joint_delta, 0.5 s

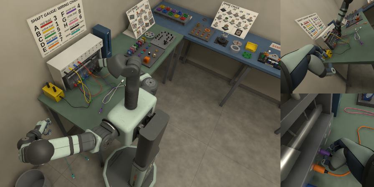R joints 95 16 23 51 28 -7 78, 700 -316 891, 61 35 -71, -2 -89 -46, 2, tips 12 29 89, 15 49 92, 5 38 52, -8 37 46. L joints 170 45 -38 118 -37 -36 -70, 393 301 1102, 5 -41 -91, -67 66 -34, 14, tips 14 -21 90, 14 -58 91, 6 -37 62, -8 -34 55. Torso joints 807. Base. Camera -255 452 2106, 31 -54 -79, -81 -59 8

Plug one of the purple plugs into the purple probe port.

R500501500500496503498498t503506497i501494495m500499504r500499504 L499501500499500500500499t500500500i500499500m500501500r500500500 B500500500
